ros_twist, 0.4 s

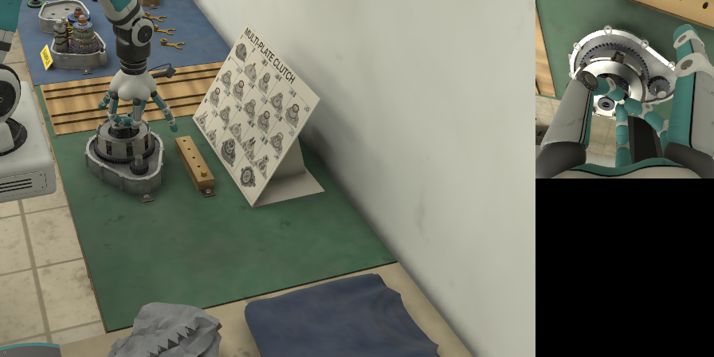R 388 231 924, -4 5 -100, -64 -77 -1, 6, tips 0 -15 134, 93 -29 144, 4 5 130, -10 6 133, -99 -32 141. Base. Camera 64 -1267 1859, 34 74 -58, 92 -38 6

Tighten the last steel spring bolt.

twist: {linear: {x: -0.001, y: 0.007, z: -0.001}, angular: {x: 0.00, y: 0.00, z: 0.00}}
gripper: {position: 0.017}
thumb: {thumb_x: 0.000, thumb_y: -0.014, thumb_z: -0.001}
index: {index_x: 0.000, index_y: 0.000, index_z: 0.000}
middle: {middle_x: 0.005, middle_y: 0.011, middle_z: 0.000}
ring: {ring_x: -0.007, ring_y: 0.011, ring_z: 0.001}
little: {little_x: 0.002, little_y: 0.000, little_z: 0.002}
cmd_vel: {linear: {x: 0.000, y: 0.000}, angular: {z: 0.002}}
